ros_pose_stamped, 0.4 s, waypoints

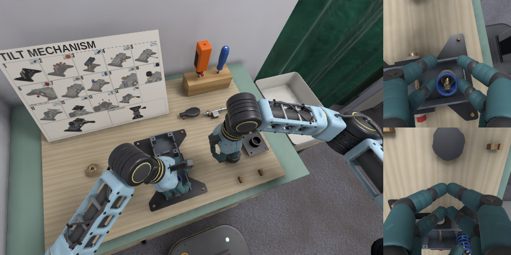R 427 -39 113, 0 0 -100, -100 0 0, 0, tips 19 -6 130, 19 7 130, -19 5 131, -19 -8 131. L 386 101 98, -7 -50 -86, -99 17 -2, 24, tips 19 20 131, 19 -20 131, -19 -21 132, -19 21 131. Base. Camera 253 182 692, 42 -25 -87, -33 -94 11
right_pose: {position: {x: 0.4267, y: -0.0389, z: 0.1134}, orientation: {x: -0.707, y: 0.707, z: -0.001, w: 0.001}}
right_gripper: {position: 0.0000}
right_thumb: {thumb_x: 0.0185, thumb_y: -0.0063, thumb_z: 0.1302}
right_index: {index_x: 0.0186, index_y: 0.0067, index_z: 0.1304}
right_middle: {middle_x: -0.0186, middle_y: 0.0051, middle_z: 0.1306}
right_ring: {ring_x: -0.0186, ring_y: -0.0079, ring_z: 0.1306}
left_pose: {position: {x: 0.3862, y: 0.1010, z: 0.0979}, orientation: {x: 0.620, y: -0.739, z: 0.175, w: 0.196}}
left_gripper: {position: 0.0238}
left_thumb: {thumb_x: 0.0185, thumb_y: 0.0199, thumb_z: 0.1309}
left_index: {index_x: 0.0186, index_y: -0.0201, index_z: 0.1312}
left_middle: {middle_x: -0.0186, middle_y: -0.0213, middle_z: 0.1315}
left_ring: {ring_x: -0.0186, ring_y: 0.0213, ring_z: 0.1313}
base: {forward: 0.0000, left: 0.0000, turn_left: 0.000}

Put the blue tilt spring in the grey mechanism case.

right_pose: {position: {x: 0.4266, y: -0.0388, z: 0.1134}, orientation: {x: -0.707, y: 0.707, z: -0.001, w: 0.001}}
right_gripper: {position: 0.0005}
right_thumb: {thumb_x: 0.0185, thumb_y: -0.0050, thumb_z: 0.1293}
right_index: {index_x: 0.0186, index_y: 0.0032, index_z: 0.1290}
right_middle: {middle_x: -0.0186, middle_y: 0.0020, middle_z: 0.1286}
right_ring: {ring_x: -0.0186, ring_y: -0.0047, ring_z: 0.1286}
left_pose: {position: {x: 0.3854, y: 0.1016, z: 0.0833}, orientation: {x: 0.620, y: -0.740, z: 0.175, w: 0.195}}
left_gripper: {position: 0.0404}
left_thumb: {thumb_x: 0.0185, thumb_y: 0.0289, thumb_z: 0.1309}
left_index: {index_x: 0.0186, index_y: -0.0281, index_z: 0.1312}
left_middle: {middle_x: -0.0186, middle_y: -0.0163, middle_z: 0.1275}
left_ring: {ring_x: -0.0186, ring_y: 0.0172, ring_z: 0.1273}
base: {forward: -0.0001, left: -0.0001, turn_left: 0.000}
